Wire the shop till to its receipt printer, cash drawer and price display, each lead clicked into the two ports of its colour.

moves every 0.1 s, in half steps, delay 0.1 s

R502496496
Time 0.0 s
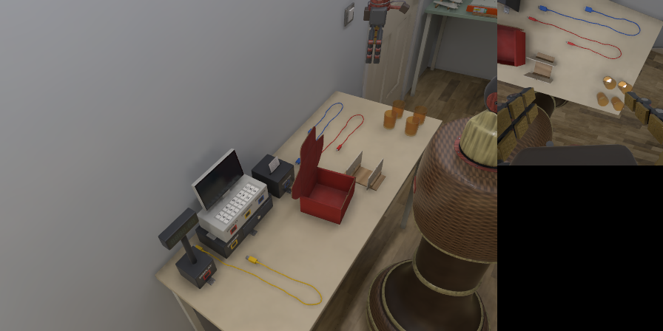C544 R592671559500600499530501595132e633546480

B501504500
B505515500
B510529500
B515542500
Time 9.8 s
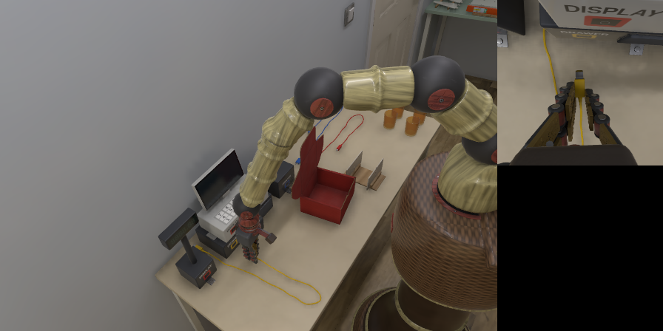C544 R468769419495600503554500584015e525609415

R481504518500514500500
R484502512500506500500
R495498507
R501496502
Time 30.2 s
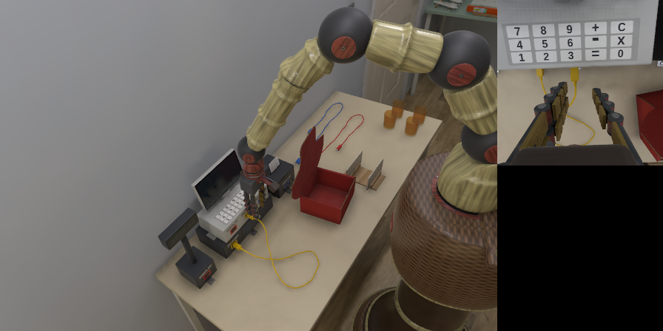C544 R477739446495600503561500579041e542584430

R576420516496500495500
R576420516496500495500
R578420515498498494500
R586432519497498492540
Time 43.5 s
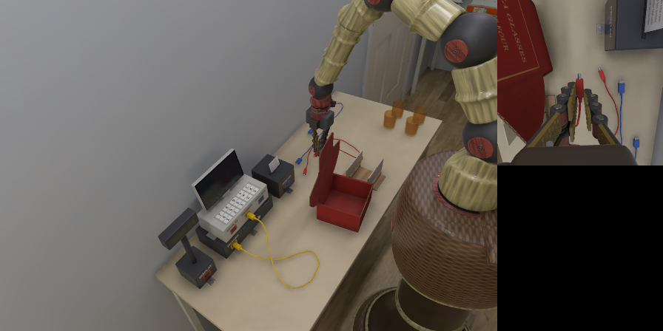C544 R534741512497600497421500562011e571581472

R442468411498522501500
R442472411498534501500
R443480408498540501500
R441482409498542501500
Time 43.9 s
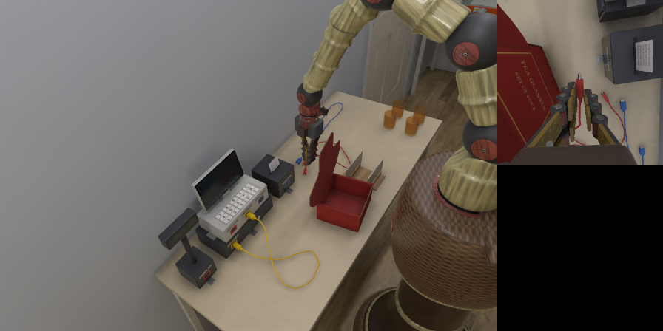C544 R523735493497600497431500573011e566575460

R440488407498542501500
R440490407498542501500
R440496407498542501500
R437498410498542501500
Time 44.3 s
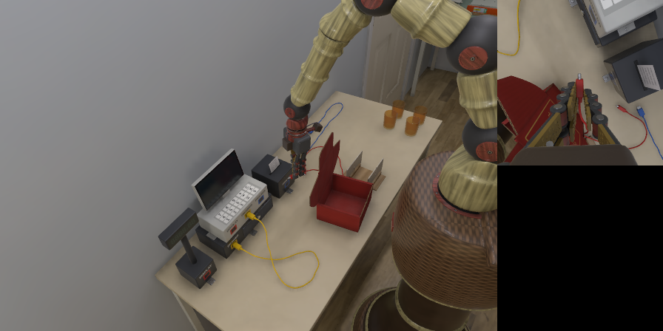C544 R510732474496600499456499590011e560572448

R436506413498544501500
R433512415497546502500
R431520419497550502500
R431526422498554501500
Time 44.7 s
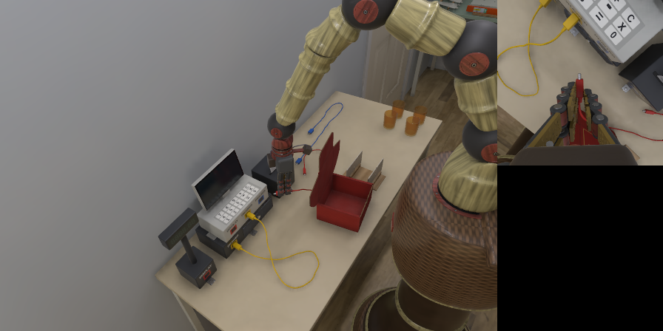C544 R497734456496600500486499599011e552575437

R430534428498558501500
R430538430500558503500
R430542433500556503500
R431542435500554503500
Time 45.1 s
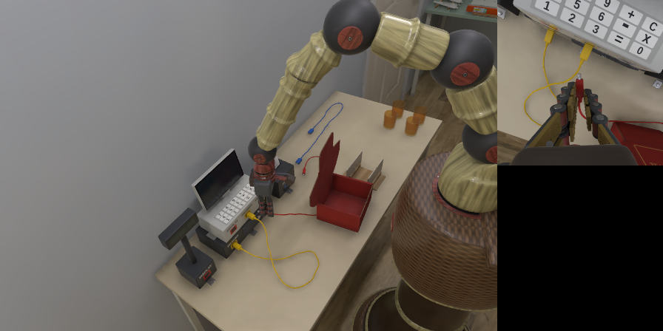C544 R482741440496600502526499597011e541583427

R437538443500550503500
R446532454500544503500
R459524471497526502500
R474514487498510501500
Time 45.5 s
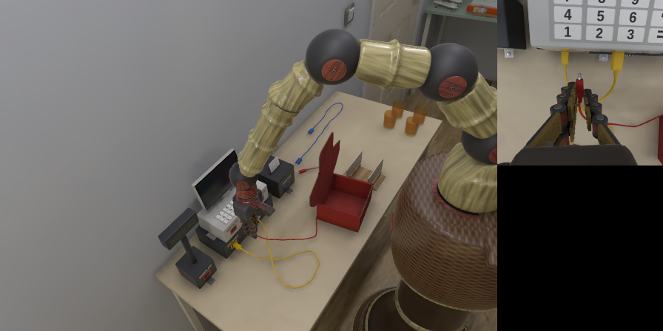C544 R468750428497600504558499581011e532593419

R489504499
R498498501
hold
hold
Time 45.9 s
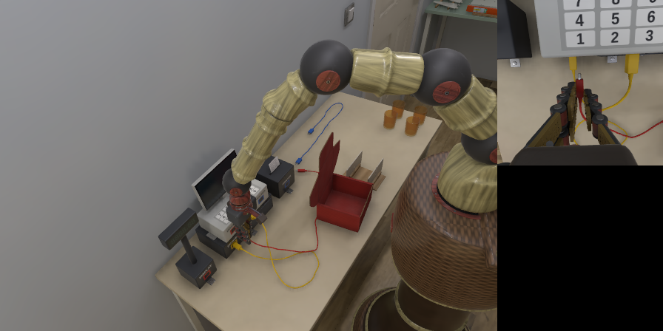C544 R465752426497600503562499579011e529597418

hold
hold
R502496503
R504496505
